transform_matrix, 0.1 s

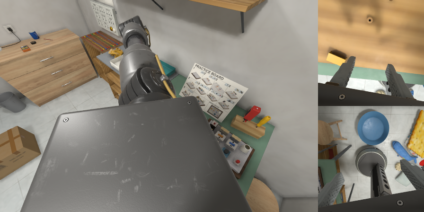R 309 -400 544, 0 0 -100, -64 -76 0, 110. L 131 597 104, 0 0 -100, 50 -87 0, 60. Base. Head 80 52. Camera 63 74 823, 11 60 -79, 98 -17 0
right matrix: 0.765 -0.644 -0.004 0.309 -0.644 -0.765 0.002 -0.400 -0.005 0.001 -1.000 0.544; gripper: 0.110
left matrix: 0.866 0.500 0.003 0.131 0.500 -0.866 0.000 0.597 0.002 0.002 -1.000 0.104; gripper: 0.060
base: 0.000 0.000 0.000
head: 1.395 0.911

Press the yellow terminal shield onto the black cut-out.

right matrix: 0.765 -0.644 -0.005 0.310 -0.644 -0.765 0.002 -0.400 -0.005 0.001 -1.000 0.544
left matrix: 0.926 0.379 0.004 0.082 0.379 -0.926 -0.001 0.632 0.003 0.003 -1.000 0.096
